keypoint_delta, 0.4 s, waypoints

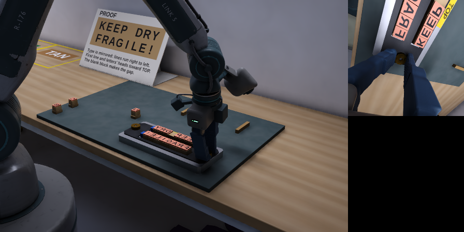R 93 476 858, 10 98 19, 49 -21 84, 22. Base. Camera 523, 1 41 91, 100 -1 0

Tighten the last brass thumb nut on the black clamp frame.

R496502503520496510510505464 B500500500
